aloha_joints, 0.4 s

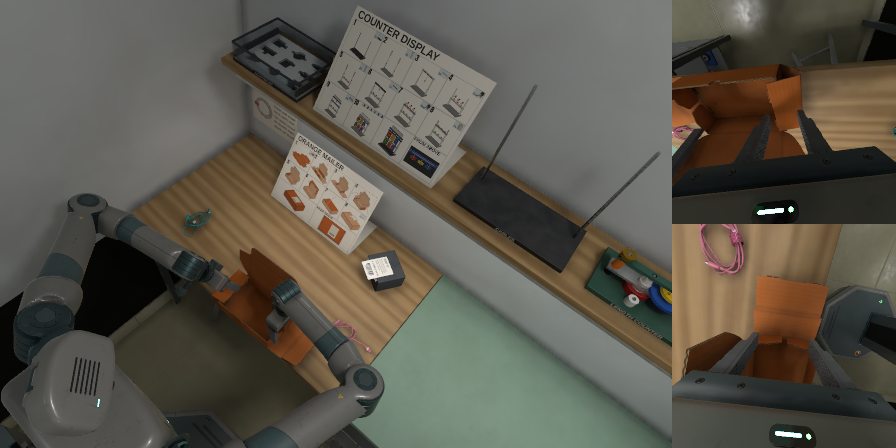R joints 76 20 -96 99 75 -81 -11, 558 -31 888, 0 1 -100, -100 -4 0, 93. L joints 65 52 -88 130 43 -77 85, 540 208 917, 42 -9 -90, -3 99 -12, 50. Torso joints 792. Base. Camera 145 -397 2308, 49 30 -82, 64 -76 11
[1.128, 0.903, -1.528, 2.272, 0.748, -1.346, 1.492, 0.39, 1.328, 0.351, -1.672, 1.736, 1.307, -1.419, -0.194, 0.73, 0.792, 0.000, 0.000, 0.000]

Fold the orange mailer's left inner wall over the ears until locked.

[1.056, 1.107, -1.406, 1.983, 1.525, -0.892, 0.836, 0.39, 1.323, 0.348, -1.677, 1.724, 1.307, -1.419, -0.199, 0.73, 0.791, 0.000, 0.000, -0.001]
